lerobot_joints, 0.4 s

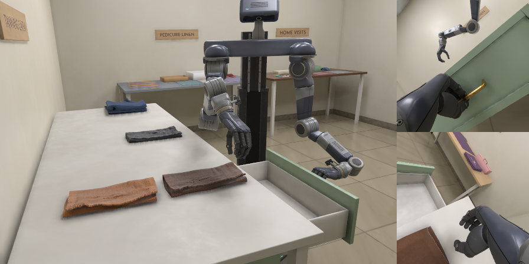R joints 8 54 -11 69 29 -88 -41, 646 -156 931, 11 -11 -99, 68 73 -1, 36, tips 15 21 124, 21 73 126, 4 72 125, -12 72 122, -28 75 109. L joints 54 12 -24 52 84 -96 -120, 405 181 675, 28 -65 -70, -25 66 -71, 0, tips 15 -40 123, 21 -49 125, 3 -46 123, -12 -50 121, -28 -53 109. Torso joints 539. Base. Camera 1637 -246 1301, -96 -4 -28, -3 100 -3
{"right_j1.pos": 8.3, "right_j2.pos": 53.9, "right_j3.pos": -11.3, "right_j4.pos": 68.7, "right_j5.pos": 29.0, "right_j6.pos": -88.0, "right_j7.pos": -40.9, "right_grip.pos": 38, "right_thumb_x.pos": 15.1, "right_thumb_y.pos": 21.3, "right_thumb_z.pos": 124.2, "right_index_x.pos": 21.0, "right_index_y.pos": 72.5, "right_index_z.pos": 125.7, "right_middle_x.pos": 3.9, "right_middle_y.pos": 72.4, "right_middle_z.pos": 125.3, "right_ring_x.pos": -12.3, "right_ring_y.pos": 72.4, "right_ring_z.pos": 122.0, "right_little_x.pos": -27.6, "right_little_y.pos": 75.1, "right_little_z.pos": 109.5, "left_j1.pos": 54.3, "left_j2.pos": 11.6, "left_j3.pos": -24.4, "left_j4.pos": 52.1, "left_j5.pos": 83.5, "left_j6.pos": -95.8, "left_j7.pos": -119.7, "left_grip.pos": 0, "left_thumb_x.pos": 15.2, "left_thumb_y.pos": -39.7, "left_thumb_z.pos": 123.0, "left_index_x.pos": 21.3, "left_index_y.pos": -48.7, "left_index_z.pos": 124.5, "left_middle_x.pos": 3.0, "left_middle_y.pos": -45.9, "left_middle_z.pos": 122.8, "left_ring_x.pos": -12.3, "left_ring_y.pos": -49.6, "left_ring_z.pos": 120.8, "left_little_x.pos": -28.3, "left_little_y.pos": -52.6, "left_little_z.pos": 109.4, "t1.pos": 538.8, "forward.pos": 0.0, "left.pos": 0.0, "turn_left.pos": 0.0}

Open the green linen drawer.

{"right_j1.pos": 8.3, "right_j2.pos": 53.9, "right_j3.pos": -11.3, "right_j4.pos": 68.8, "right_j5.pos": 29.0, "right_j6.pos": -88.0, "right_j7.pos": -40.9, "right_grip.pos": 37, "right_thumb_x.pos": 15.2, "right_thumb_y.pos": 21.1, "right_thumb_z.pos": 124.3, "right_index_x.pos": 21.0, "right_index_y.pos": 72.4, "right_index_z.pos": 125.7, "right_middle_x.pos": 3.7, "right_middle_y.pos": 73.1, "right_middle_z.pos": 125.4, "right_ring_x.pos": -12.9, "right_ring_y.pos": 72.3, "right_ring_z.pos": 121.7, "right_little_x.pos": -27.5, "right_little_y.pos": 75.3, "right_little_z.pos": 109.5, "left_j1.pos": 55.8, "left_j2.pos": 12.1, "left_j3.pos": -23.7, "left_j4.pos": 51.9, "left_j5.pos": 82.6, "left_j6.pos": -97.6, "left_j7.pos": -119.4, "left_grip.pos": 0, "left_thumb_x.pos": 20.4, "left_thumb_y.pos": -76.4, "left_thumb_z.pos": 101.2, "left_index_x.pos": 19.1, "left_index_y.pos": -29.0, "left_index_z.pos": 113.8, "left_middle_x.pos": 4.7, "left_middle_y.pos": -40.0, "left_middle_z.pos": 119.0, "left_ring_x.pos": -11.7, "left_ring_y.pos": -46.1, "left_ring_z.pos": 119.1, "left_little_x.pos": -26.7, "left_little_y.pos": -48.6, "left_little_z.pos": 108.1, "t1.pos": 539.1, "forward.pos": 0.0, "left.pos": -0.1, "turn_left.pos": 0.0}
